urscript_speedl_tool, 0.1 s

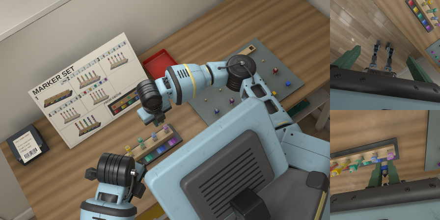R -196 1327 647, 0 100 1, 83 -1 56, 15. L -221 1058 301, 0 100 0, 44 0 90, 110. Base. Camera 1481, -11 88 46, 99 13 0

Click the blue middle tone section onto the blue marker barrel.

speedl(in_tool([-0.003, -0.112, 0.060, 0.00, 0.00, 0.00]), a=5) # right
rq_move(255) # right
speedl(in_tool([0.000, 0.000, 0.000, 0.00, 0.00, 0.00]), a=5) # left
rq_move(0) # left
set_base([0.000, 0.000, 0.00])
